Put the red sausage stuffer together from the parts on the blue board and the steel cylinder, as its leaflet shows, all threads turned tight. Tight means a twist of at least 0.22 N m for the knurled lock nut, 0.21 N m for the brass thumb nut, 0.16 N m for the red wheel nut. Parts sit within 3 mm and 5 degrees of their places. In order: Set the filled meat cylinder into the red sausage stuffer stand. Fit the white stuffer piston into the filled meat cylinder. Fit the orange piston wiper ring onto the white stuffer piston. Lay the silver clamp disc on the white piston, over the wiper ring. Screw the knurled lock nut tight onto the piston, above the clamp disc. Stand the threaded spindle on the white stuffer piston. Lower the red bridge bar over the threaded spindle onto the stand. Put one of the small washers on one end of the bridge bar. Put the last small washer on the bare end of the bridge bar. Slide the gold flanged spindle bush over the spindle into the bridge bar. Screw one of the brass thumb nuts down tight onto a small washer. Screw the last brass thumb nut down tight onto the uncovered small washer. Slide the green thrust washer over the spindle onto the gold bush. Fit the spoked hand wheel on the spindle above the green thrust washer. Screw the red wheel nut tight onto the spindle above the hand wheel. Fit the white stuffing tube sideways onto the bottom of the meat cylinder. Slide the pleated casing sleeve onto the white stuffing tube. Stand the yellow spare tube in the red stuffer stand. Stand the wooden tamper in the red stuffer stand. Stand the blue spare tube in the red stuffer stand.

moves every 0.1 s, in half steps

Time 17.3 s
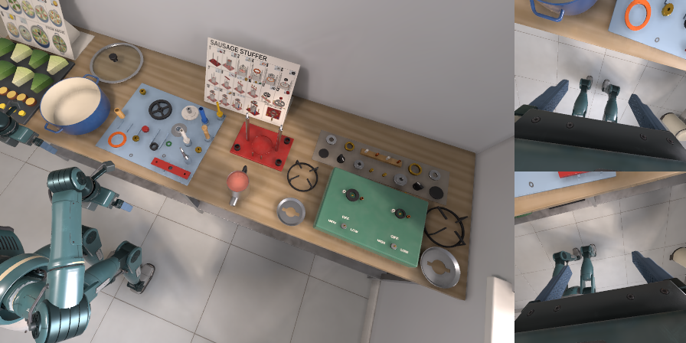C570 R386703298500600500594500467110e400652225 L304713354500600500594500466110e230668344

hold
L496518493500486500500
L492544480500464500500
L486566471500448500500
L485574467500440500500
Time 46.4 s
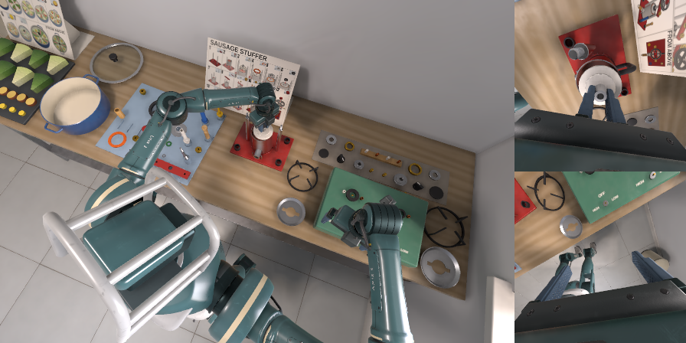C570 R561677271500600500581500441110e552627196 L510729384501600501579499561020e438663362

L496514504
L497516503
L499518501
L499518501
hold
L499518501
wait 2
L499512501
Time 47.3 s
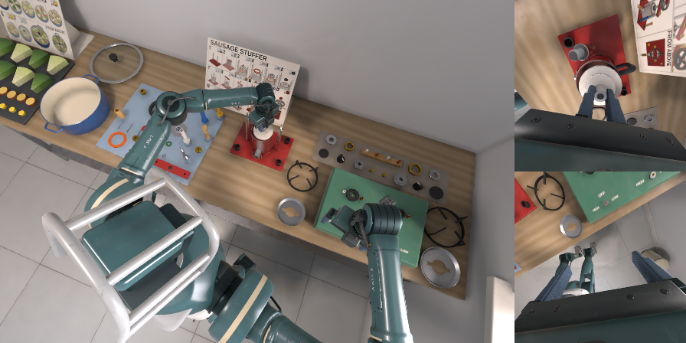C570 R561677271500600500581500441110e552627196 L510729384502600501579498561020e438664362

L499506501
L499506499
hold
L499508496
L497508494
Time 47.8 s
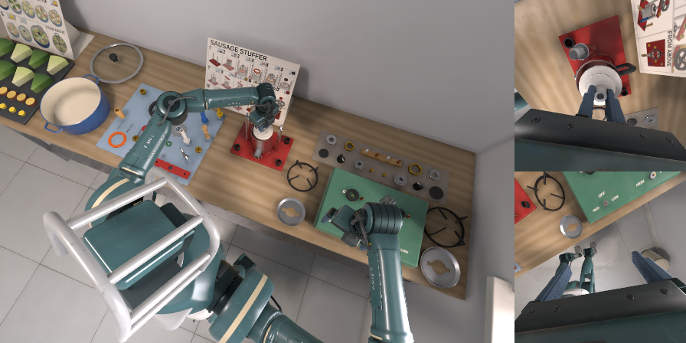C570 R561677271500600500581500441110e552627196 L510729384501600501579499562020e438663362

L499510496
L500514500
hold
hold
hold
L500508500
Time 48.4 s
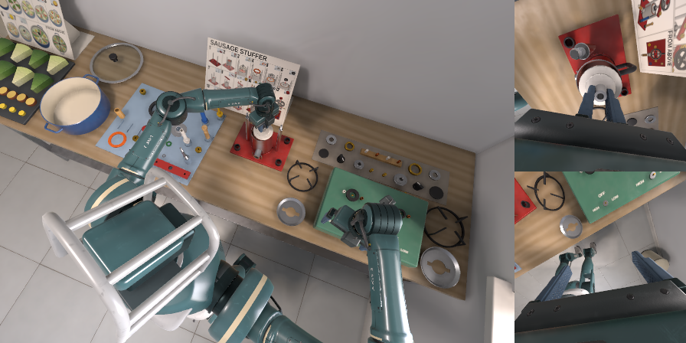C570 R561677271500600500581500441110e552627196 L510729384501600501579498562020e438664362

L500504500500500503500
L501502499
L503502497
L503504497
L500506500
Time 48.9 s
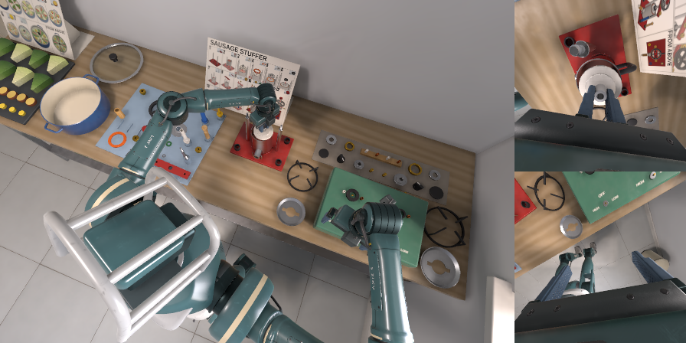C570 R561677271500600500581500441110e552627196 L510729384501600501579499562020e439663362

hold
L496508501
L494508503
hold
L497510503
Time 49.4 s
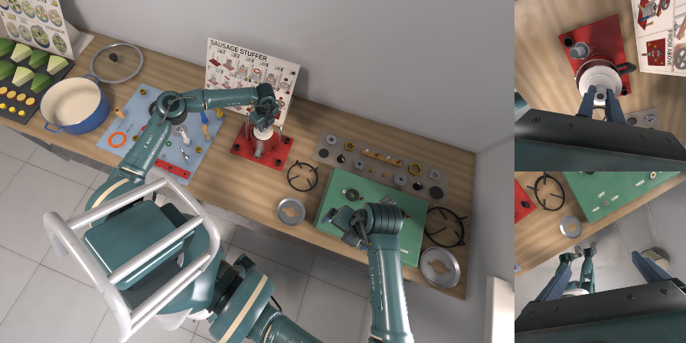C570 R561677271500600500580500441110e552627196 L510729384502600501579498562020e438663362

L499514501
hold
hold
L499508501
L499502501
L499502504
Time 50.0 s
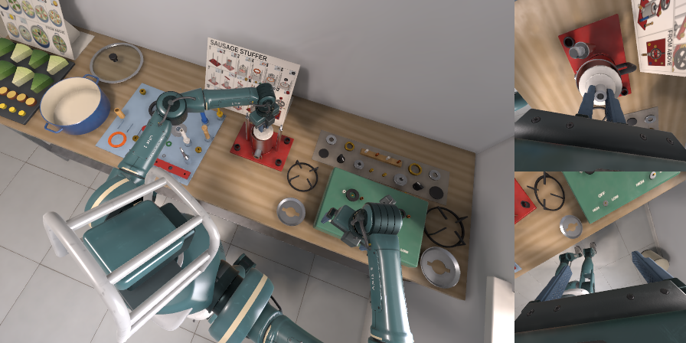C570 R561677271500600500581500441110e552627196 L510729384501600501579499562020e438664362

hold
L497504503
L499506501
L497506500
L496506499
L494508497
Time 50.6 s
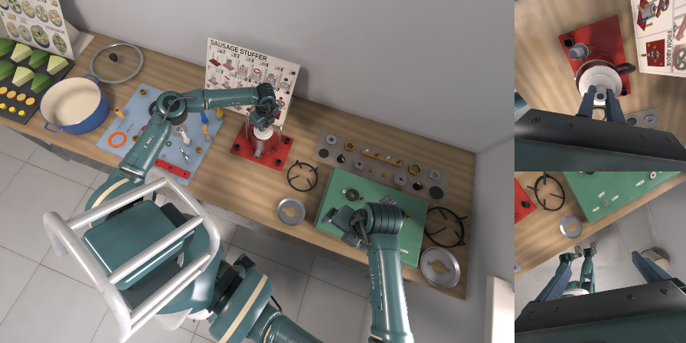C570 R561677271500600500581500441110e552627196 L510729384501600501579498562020e438664362

L494508497
L496510499
L497514500
L499514501
hold
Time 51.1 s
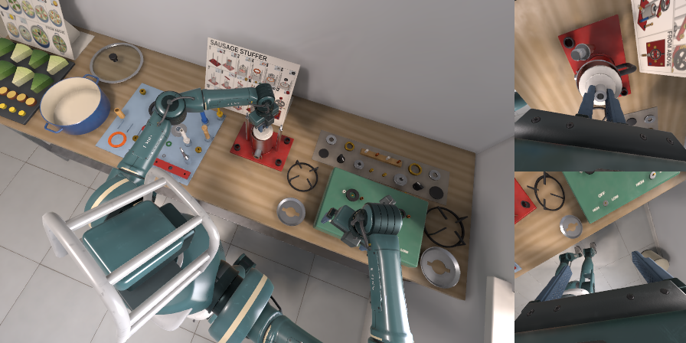C570 R561677271500600500581500441110e552627196 L509729384502600501579498562020e437664362

hold
L499508501
L499502501
L501502501
L504502501
L503504500
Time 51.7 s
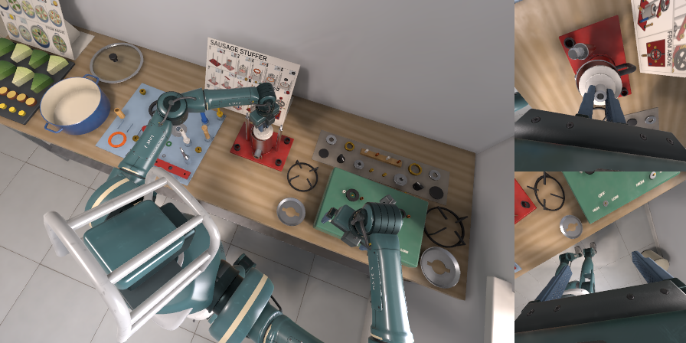C570 R561677271500600500581500441110e552627196 L510729384500600501579499562020e439664362

L503506500
L500506497
L499508496
L497508494
L497508494
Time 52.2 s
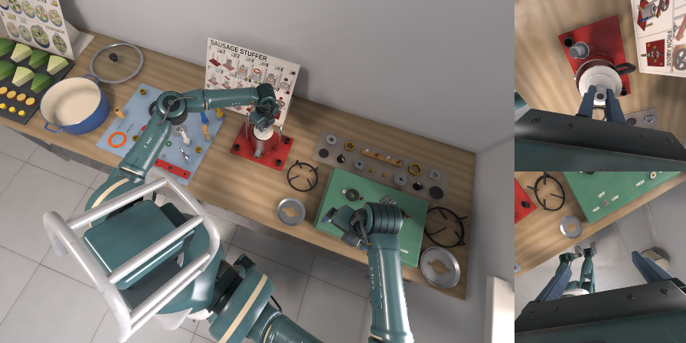C570 R561677271500600500581500441110e552627196 L510729384501600501578498562020e438663362

L497510497
L500514500
hold
hold
hold
L500508500
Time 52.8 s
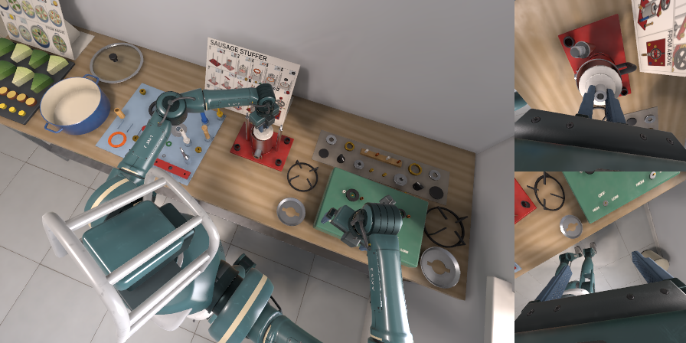C570 R561677271500600500581500441110e552627196 L510729384502600501579498562020e438664362

L499504501
L499502504
L496502507
L497504506
L497506503
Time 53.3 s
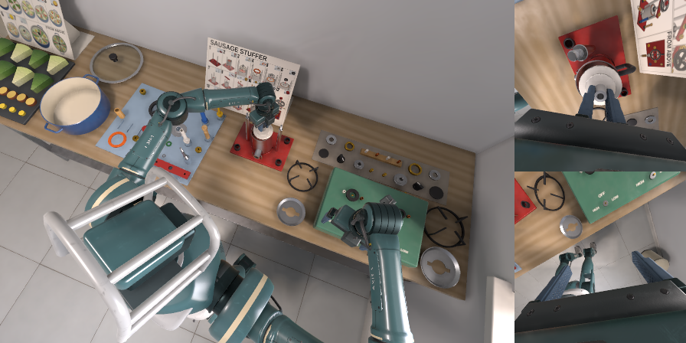C570 R561677271500600500580500441110e552627196 L510729385501600501579499562020e438664362

L497506500
L496506499
L494508497
L493508496
L496510499
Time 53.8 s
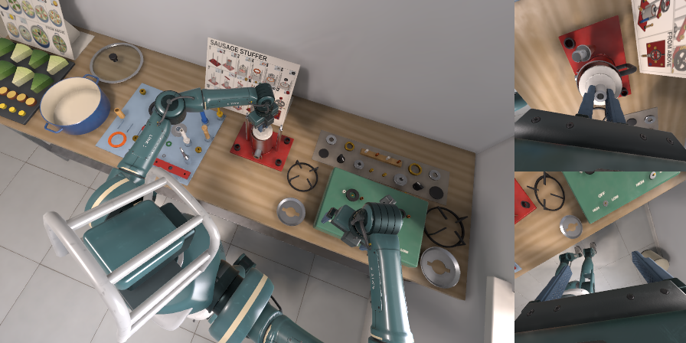C570 R561677271500600500581500441110e552627196 L509729384502600501579498562020e437663363

L499512501
L499514501
hold
hold
L499508501
L501502501
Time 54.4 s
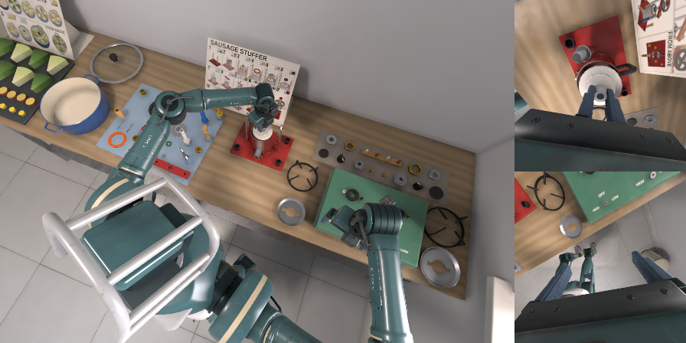C570 R561677271500600500581500441110e552627196 L509729384502600501579498562020e437664363

L506502500
L508502500
L507504499
L503506497
hold
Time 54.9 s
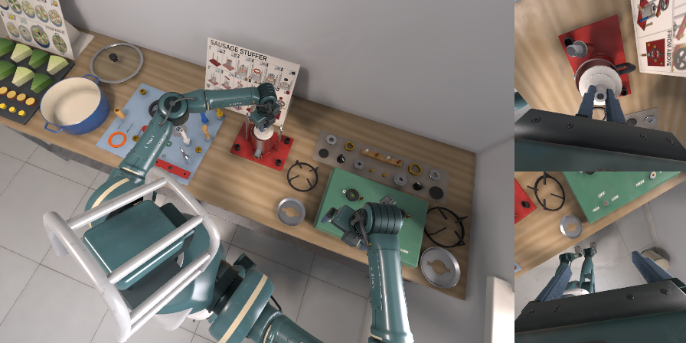C570 R561677271500600500581500441110e552627196 L510729384501600501579499562020e439664362

L499508496
L497508494
L496508493
L499510496
L500514500
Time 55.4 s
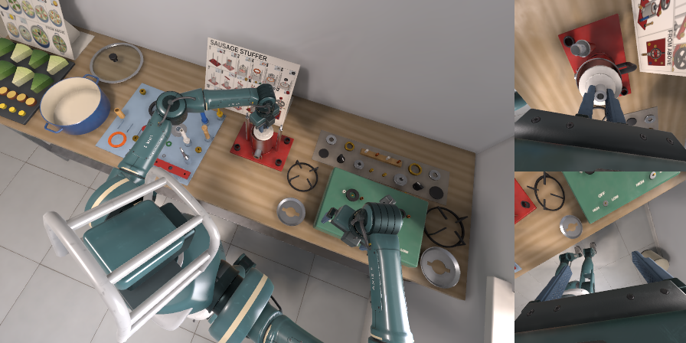C570 R561677271500600500581500441110e552627196 L510729384501600501578498562020e438664362

hold
hold
hold
L500508500
L500504500
L497502500
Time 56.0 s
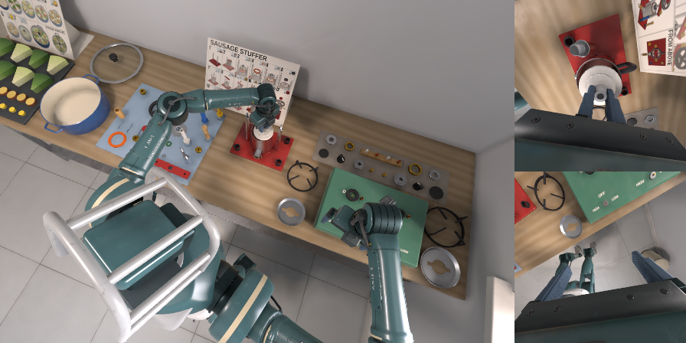C570 R561677271500600500581500441110e552627196 L510729384501600501579499562020e438664362

L496502501
L496504501
L496506501
L496506499
L494506497
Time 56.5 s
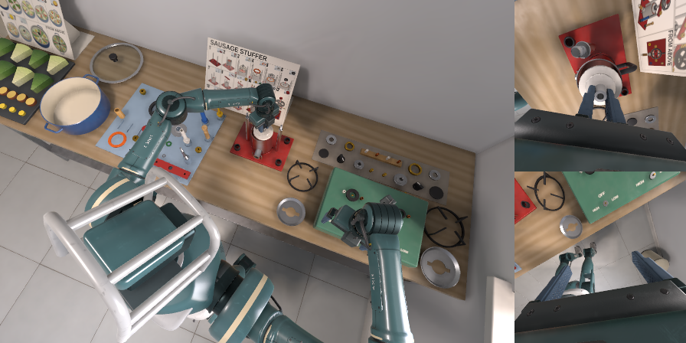C570 R561677271500600500580500441110e552627196 L510729384501600501579498562020e438664362

L493506496
L493508496
L497510497
L499512501
L499514501
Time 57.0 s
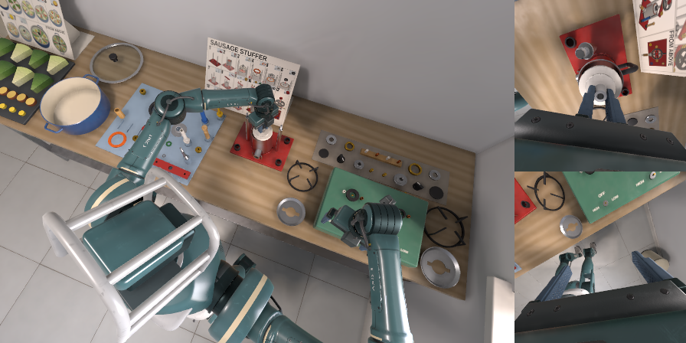C570 R561677271500600500581500441110e552627196 L509729383502600501579498562020e437664363

hold
hold
L500508500
L500502500
L501502504
L504502507
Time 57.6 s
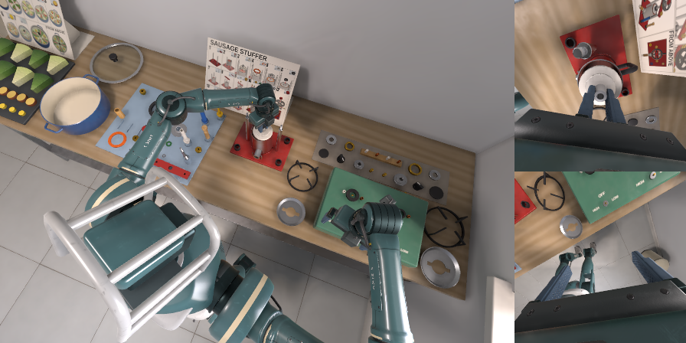C570 R561677271500600500581500441110e552627196 L509729384501600501579499562020e438664362

L503504506
L501506504
L501506504
L503506506
L503508506
